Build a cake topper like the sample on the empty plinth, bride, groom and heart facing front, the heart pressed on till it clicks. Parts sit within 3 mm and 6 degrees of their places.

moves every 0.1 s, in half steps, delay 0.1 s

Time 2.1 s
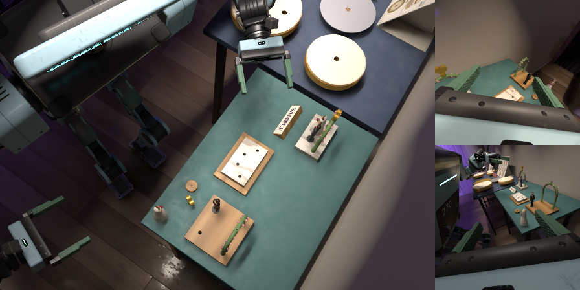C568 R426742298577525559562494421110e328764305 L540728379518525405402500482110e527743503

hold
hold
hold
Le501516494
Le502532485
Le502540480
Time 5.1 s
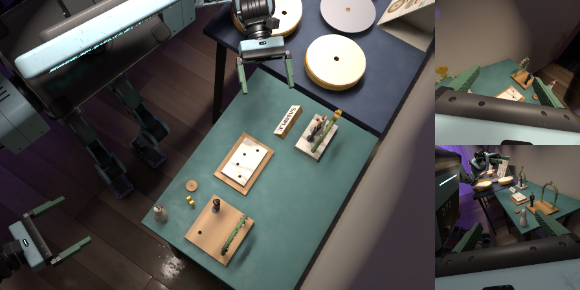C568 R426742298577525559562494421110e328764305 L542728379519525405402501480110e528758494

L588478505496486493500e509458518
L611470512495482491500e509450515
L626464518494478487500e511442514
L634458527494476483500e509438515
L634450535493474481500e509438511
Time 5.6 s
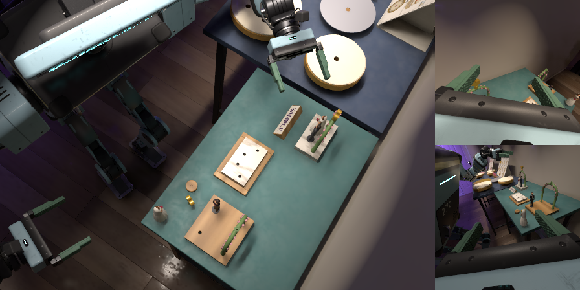C568 R426742298577525559562494421110e328765305 L570720382536519409407509465110e531743498

L627444541495474480500e506440510
L610446545495476480500e504446507
L589450541496480482500e501456506
L565460533498486485500e500464504
L539472521498492489500e501478502
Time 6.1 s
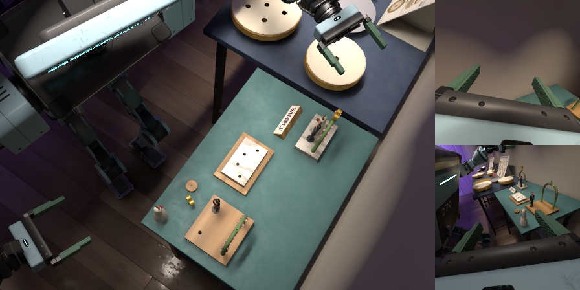C568 R426742298577525559562494421110e328764305 L600706393556506417419522447110e532729500

L515490509500496496500
hold
L500498500
hold
L500500500
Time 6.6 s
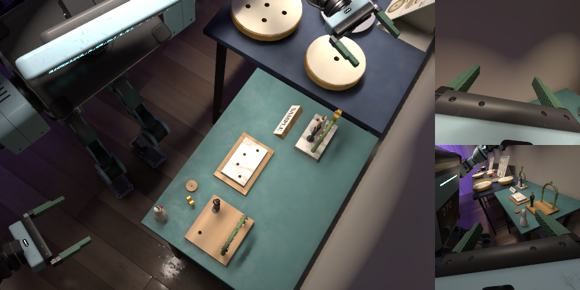C568 R426742298577525559562494421110e328765304 L603703395558504419421525445110e532728500

R514504503498500504500
R531508504495498508500
R549510507490498511500
R562512509488498515500
R566514511488498515500e539456450
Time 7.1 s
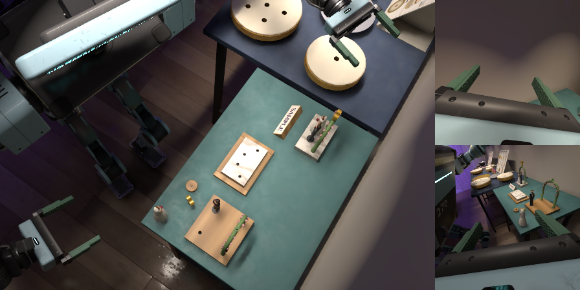C568 R434744299574533558563494423110e331756296 L603703395558504419421525444110e532728500

R566516508488498515500e563496457
R566516508486498516500e587528462
R573516511487498517493e603534465
R586516513484498519500e615518462
R594518512482498520491
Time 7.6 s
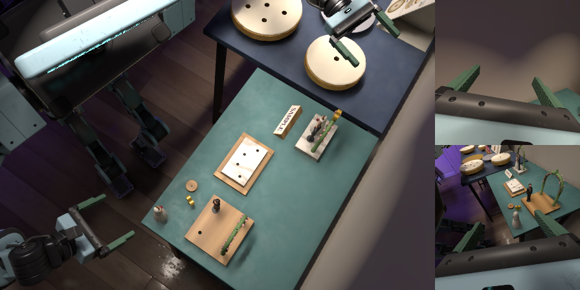C568 R456749303565553555567496426103e356759285 L603703395558505419421525444110e532728500

R597520513481498523500
R596520514481496523485
R596520514480496522500
R597520513480498522482
R597518513483498522500
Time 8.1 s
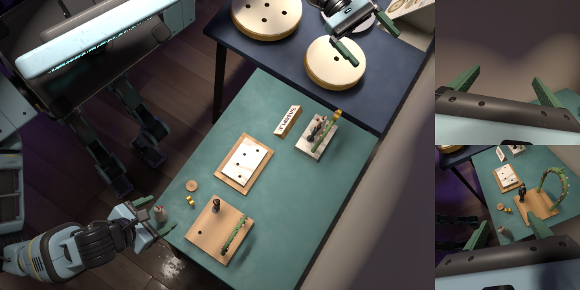C568 R481754306550573547570497429072e391754281 L603703395558505419421525444110e532728500

R593520513483496522484
R585528516484496519500
R569530516487498513500
R543530513494500506500
R520524509
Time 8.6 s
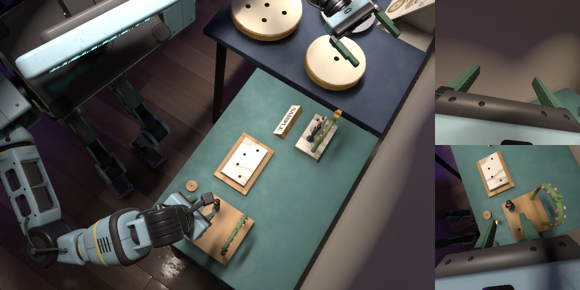C568 R503760311535586537572500431049e415748286 L603703395558505419421525444110e532728500

R508514505500500500500
R504506502
hold
hold
hold
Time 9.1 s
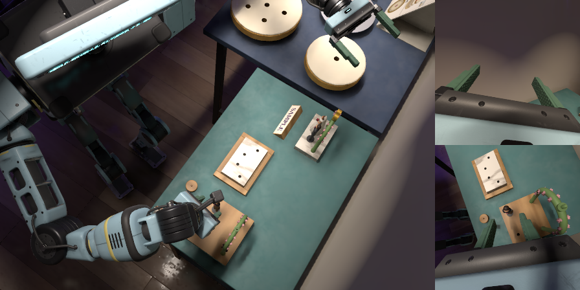C568 R505763312535586537572500431049e415748287 L603703395558504419421525444110e532728500

R506510506
R512522512
R514532515497498499500
R515534517
R518534517
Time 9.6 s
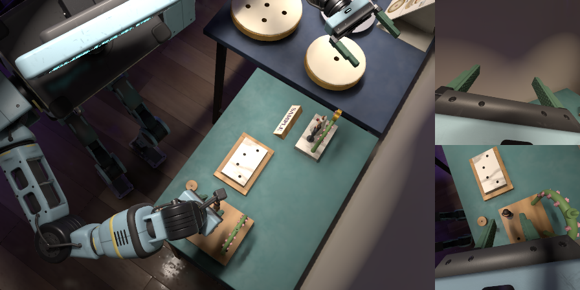C568 R508770315535586536573499432049e417751289 L603703395558504419421525444110e532728500

R516534514
R512530512
R509522511
hold
R501504502
